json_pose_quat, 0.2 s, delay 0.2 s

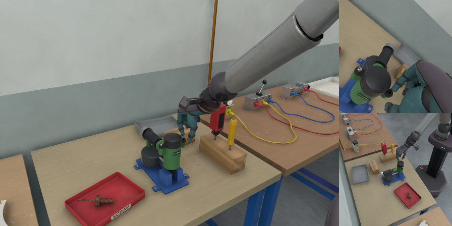R 567 -117 1043, 6 -2 -100, 91 -42 7, 12, tips 15 28 125, 15 65 125, 7 44 74, -10 40 66, -22 39 60. Camera 234 522 1455, 48 -77 -42, -84 -53 2
{"arm": {"position": [0.567, -0.117, 1.043], "rotation": [0.027, 0.842, 0.538, 0.020], "gripper": 0.012, "thumb": [0.015, 0.028, 0.125], "index": [0.015, 0.065, 0.125], "middle": [0.007, 0.044, 0.074], "ring": [-0.010, 0.040, 0.066], "little": [-0.022, 0.039, 0.060]}}

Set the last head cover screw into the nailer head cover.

{"arm": {"position": [0.567, -0.117, 1.039], "rotation": [0.027, 0.842, 0.538, 0.019], "thumb": [0.015, 0.027, 0.125], "ring": [-0.010, 0.040, 0.067]}}
